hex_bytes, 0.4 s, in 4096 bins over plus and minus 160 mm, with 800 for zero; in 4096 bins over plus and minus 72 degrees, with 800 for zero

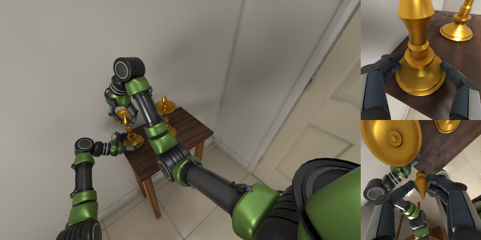R -227 428 467, 2 100 -2, 100 -2 -6, 22, tips 0 -20 145, 12 19 146, -12 19 147. L -269 649 548, 41 46 79, 85 11 -51, 80, tips 0 49 145, 12 -46 147, -12 -49 146. Base. Camera 1478, 0 67 74, 100 0 0

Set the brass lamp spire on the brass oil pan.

AE26BA6AF7EB819568F128008008008008008008008008008008008008008008005FF800800800800800800800800800800800800
